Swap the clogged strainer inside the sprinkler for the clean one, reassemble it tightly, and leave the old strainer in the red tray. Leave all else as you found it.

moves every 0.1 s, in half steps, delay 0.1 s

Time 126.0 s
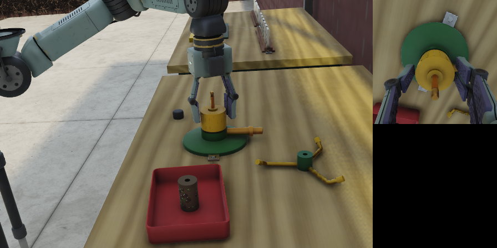C524 R508591462500600500596500527066e453534535

hold
hold
hold
hold
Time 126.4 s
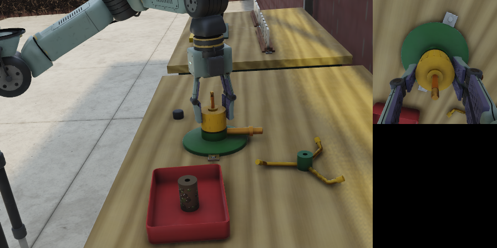C524 R508591462500600500596500527056e453534535

hold
hold
R500500500500508500500
R500500500500546500500
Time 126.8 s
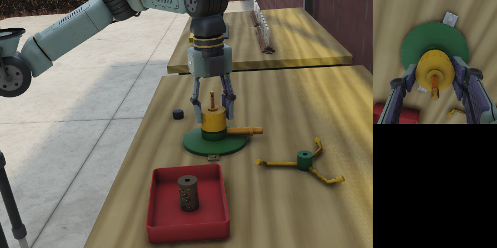C524 R508591462500600500596500527055e453534535

R500500500500588500500
R500500500500606500500
R500500500500606500500
R500500500500608500500
